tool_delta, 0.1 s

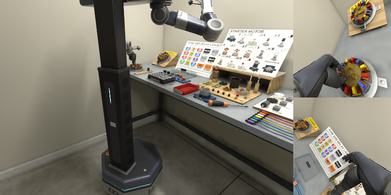R 412 30 1288, 0 100 0, 50 0 87, 96, tips 15 -12 123, 21 106 124, 4 106 125, -13 107 122, -28 104 102. L -130 346 1622, 2 100 6, -26 7 -96, 3, tips 16 -34 124, 16 -59 125, 7 -44 64, -10 -41 57, -22 -41 51. Base. Camera 1267, 0 40 91, 100 1 0

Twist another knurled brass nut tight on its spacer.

R500500500 L500499499500501516497t503471487i505527487m500500500r500499500l500500499 B500500500
